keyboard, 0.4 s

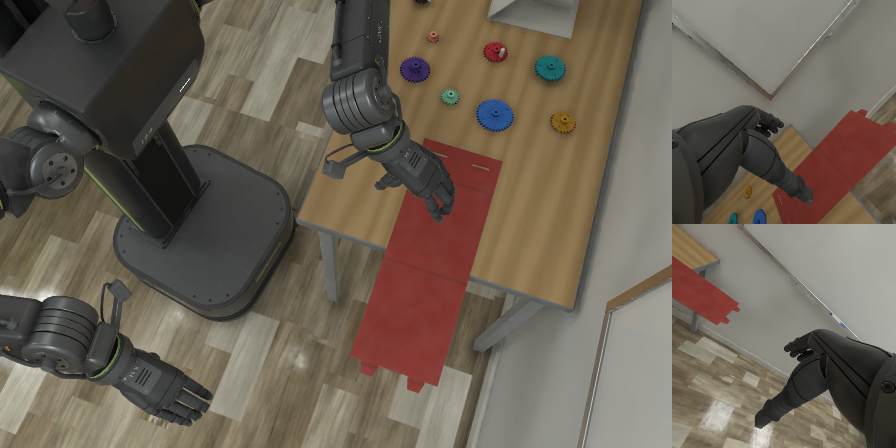R -242 881 95, 0 100 0, 87 0 -49, 81, tips 13 -10 103, 18 89 104, 3 89 105, -11 90 102, -24 88 86. L 92 833 349, 0 100 0, -87 0 49, 81, tips 13 10 103, 18 -89 104, 3 -90 105, -11 -90 102, -24 -88 86. Base. Camera 1160, -2 94 35, 100 2 0

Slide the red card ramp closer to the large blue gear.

L> d34 f64 w36 e4
